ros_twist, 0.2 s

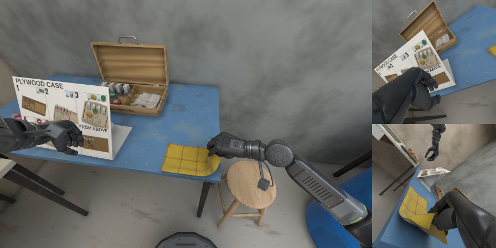R 422 -97 75, 35 41 -84, 19 85 49, 0, tips 14 40 124, 23 49 125, 3 49 126, -12 47 122, -27 49 109. L 377 343 176, 0 0 -100, -100 -8 0, 17, tips 15 -31 124, 21 -63 125, 4 -62 125, -13 -63 122, -28 -65 109. Base. Head 0 42. Camera 112 0 561, 69 0 -72, 0 -100 0

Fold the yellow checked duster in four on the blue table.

right_twist: {linear: {x: 0.010, y: 0.076, z: 0.053}, angular: {x: -0.63, y: 0.07, z: 0.01}}
right_gripper: {position: 0.000}
right_thumb: {thumb_x: 0.000, thumb_y: -0.009, thumb_z: 0.004}
right_index: {index_x: 0.000, index_y: 0.000, index_z: 0.000}
right_middle: {middle_x: 0.000, middle_y: 0.000, middle_z: 0.000}
right_ring: {ring_x: 0.000, ring_y: 0.000, ring_z: 0.000}
right_little: {little_x: 0.000, little_y: 0.000, little_z: 0.000}
left_twist: {linear: {x: 0.000, y: 0.000, z: 0.000}, angular: {x: 0.00, y: 0.00, z: 0.00}}
left_gripper: {position: 0.017}
left_thumb: {thumb_x: 0.000, thumb_y: 0.000, thumb_z: 0.000}
left_index: {index_x: 0.000, index_y: 0.000, index_z: 0.000}
left_middle: {middle_x: 0.000, middle_y: 0.000, middle_z: 0.000}
left_ring: {ring_x: 0.000, ring_y: 0.000, ring_z: 0.000}
left_little: {little_x: 0.000, little_y: 0.000, little_z: 0.000}
cmd_vel: {linear: {x: 0.000, y: 0.000}, angular: {z: 0.00}}
head: {pan: 0.00, tilt: 0.00}
